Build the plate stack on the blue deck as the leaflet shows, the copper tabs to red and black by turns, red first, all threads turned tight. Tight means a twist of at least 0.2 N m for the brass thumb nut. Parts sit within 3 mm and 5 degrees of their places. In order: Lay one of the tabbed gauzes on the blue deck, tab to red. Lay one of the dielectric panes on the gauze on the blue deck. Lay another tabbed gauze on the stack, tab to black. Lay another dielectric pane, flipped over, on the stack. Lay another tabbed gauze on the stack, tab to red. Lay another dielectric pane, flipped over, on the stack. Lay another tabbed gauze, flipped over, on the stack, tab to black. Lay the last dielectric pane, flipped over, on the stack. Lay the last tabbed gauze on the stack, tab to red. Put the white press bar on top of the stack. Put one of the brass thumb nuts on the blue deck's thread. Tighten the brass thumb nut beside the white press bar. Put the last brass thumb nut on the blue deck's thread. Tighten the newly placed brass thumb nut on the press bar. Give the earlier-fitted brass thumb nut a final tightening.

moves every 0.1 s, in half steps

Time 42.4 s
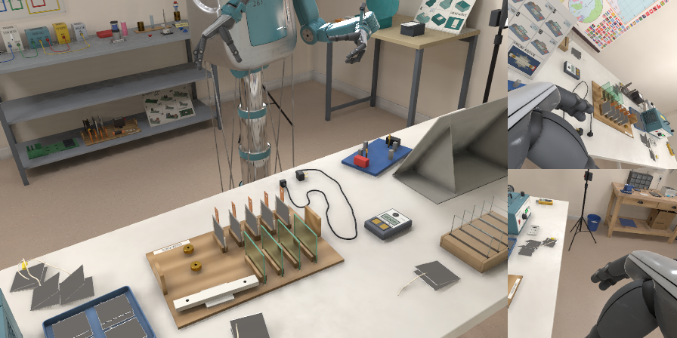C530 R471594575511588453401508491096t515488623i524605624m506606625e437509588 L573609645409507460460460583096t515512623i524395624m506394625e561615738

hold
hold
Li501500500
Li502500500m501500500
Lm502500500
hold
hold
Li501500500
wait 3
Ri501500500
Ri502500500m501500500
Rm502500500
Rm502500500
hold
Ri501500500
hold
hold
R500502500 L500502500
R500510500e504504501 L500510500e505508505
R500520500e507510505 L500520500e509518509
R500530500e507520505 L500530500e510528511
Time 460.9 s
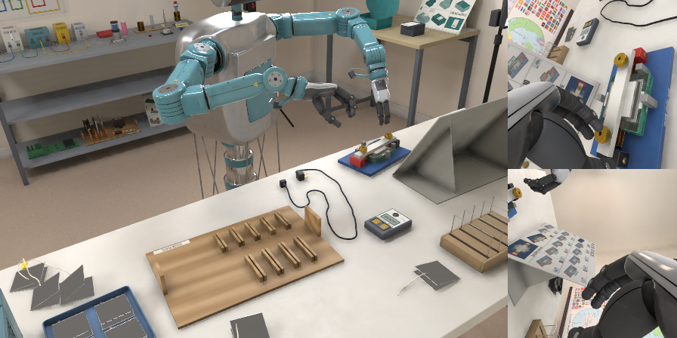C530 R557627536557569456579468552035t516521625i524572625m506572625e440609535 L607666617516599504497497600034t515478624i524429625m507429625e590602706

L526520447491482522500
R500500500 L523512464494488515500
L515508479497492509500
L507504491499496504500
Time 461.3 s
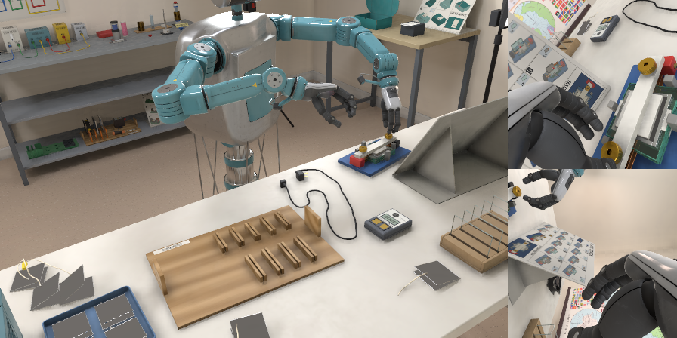C530 R557627535558568455579468553035t516521625i524572625m506572625e440609536 L611670606500600500485500599034t515478624i524429625m507429625e589608697

hold
hold
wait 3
L502498500
hold
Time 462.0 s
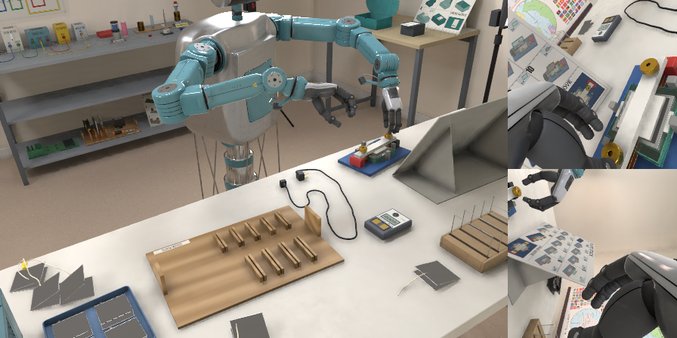C530 R557627535558568455579468553035t516521625i524572625m506572625e440609536 L611670606500600500484500599034t515478624i524429625m507429625e588608697

hold
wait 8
L500500500500492500500
L500500500500484500500
L500498500500476500500
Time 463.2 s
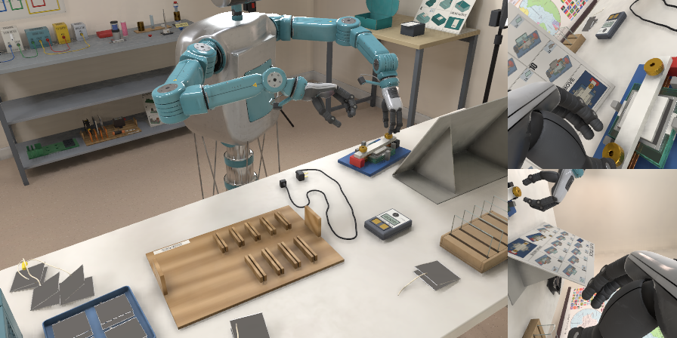C530 R557627535558568455579468553035t516521625i524572625m506572625e440609536 L611670605500600500479500598034t515478624i524429625m507429625e589607697

L498500500500468500500e500474500
L498500500500464500500
L498500500500466500500
L498500500500466500500
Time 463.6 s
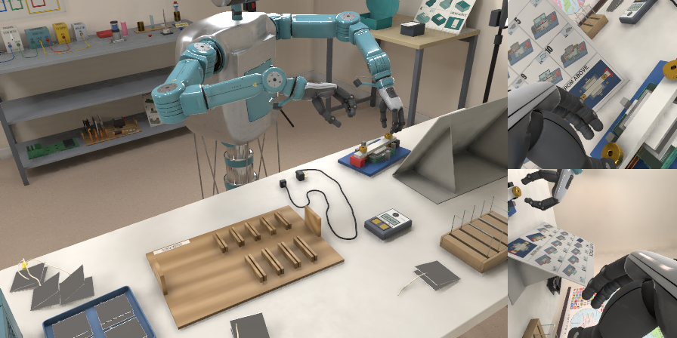C530 R557627535558568455579468553035t516521625i524572625m506572625e440609536 L611670606500600500456500590034t515478624i524429625m507429625e588603697

L500500500500464500500
L500500498500464500500
L500502498500466500500e496490484
L500508500500476500500
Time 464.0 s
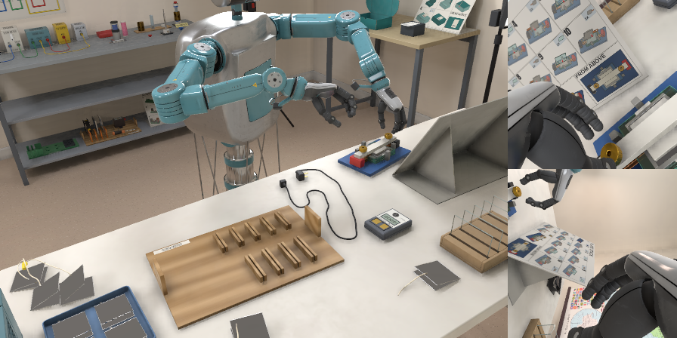C530 R557627535558568455579468553035t516521625i524572625m506572625e440609536 L611670606500600500434500575034t515478624i524429625m507429625e588601694

L498516500500486500500
L500524500500492500500
L500528500
L500524500
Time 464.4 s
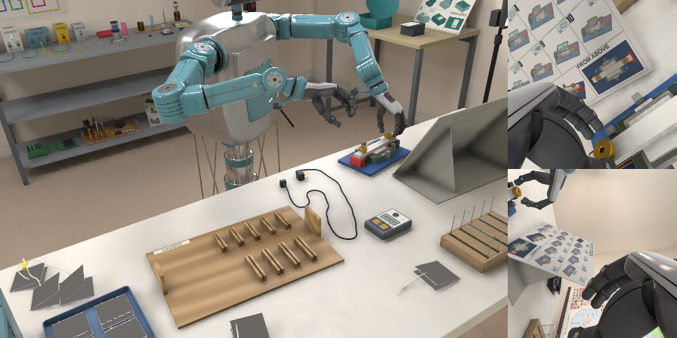C530 R557627535558568455579468553035t516521625i524572625m506572625e440609536 L611674606500600500429500570034t515478624i524429625m507429625e587603692

L500518500
hold
hold
hold
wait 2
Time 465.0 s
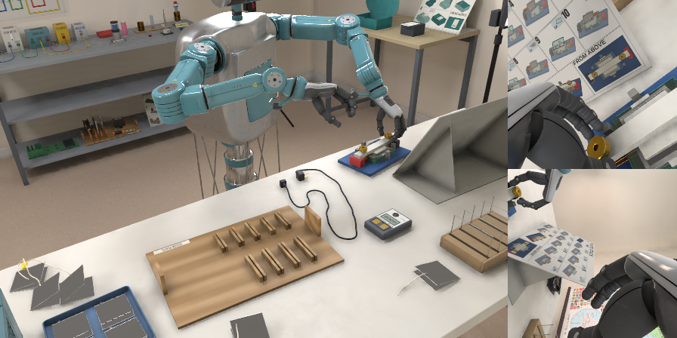C530 R557627535558568455579468553035t516521625i524572625m506572625e440609536 L611677606500600500429500570034t515478624i524429625m507429625e587605692

Lt500495500i500505500m500505500
hold
Lt500495500i500505500m500505500
Lt500496500i500506500m500505500
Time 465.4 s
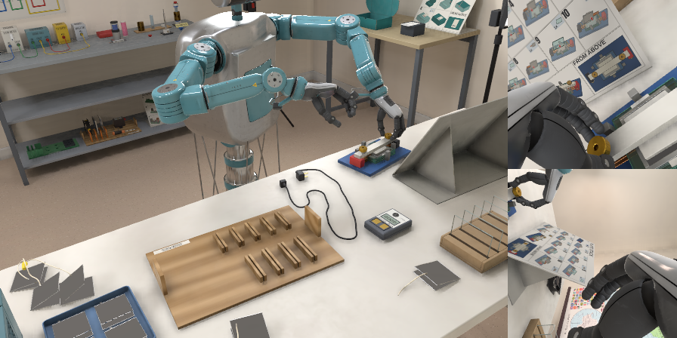C530 R557627535558568455579468553035t516521625i524572625m506572625e440609536 L611677606500600500429500570025t515474624i524433625m507433625e587605692

Lt500501500i500505500m500505500
Li500506500m499500500
Li500506500
Li500506500
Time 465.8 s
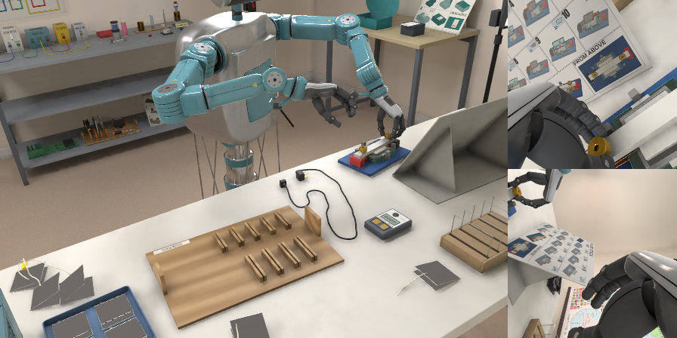C530 R557627535558568455579468553035t516521625i524572625m506572625e440609536 L611677605500600500429500570023t515475625i524440626m506434625e587605692

Lt500493499i499503499m500504499
Lt501485496i498506497m500508497
Lt501483495i498507496m500508497
Lt502481495i498509497m500509497
Lt502479494i498511496m500510496
Lt502478493i498512496m500511496
hold
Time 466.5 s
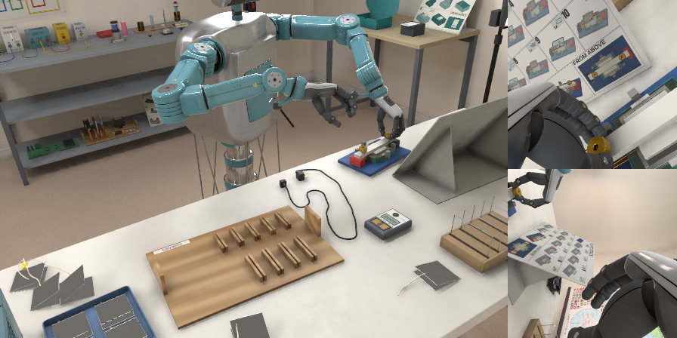C530 R557627535558568455579468553035t516521625i524572625m506572625e440609536 L611677606500600500429500570018t515472624i524441625m507437625e587605692

L500500500
hold
L500502500
L500506500
L500510500500508500500
L500512502500524500500t503475491i498512495m499512495
L500510502502534500500t503471489i497514495m499514494
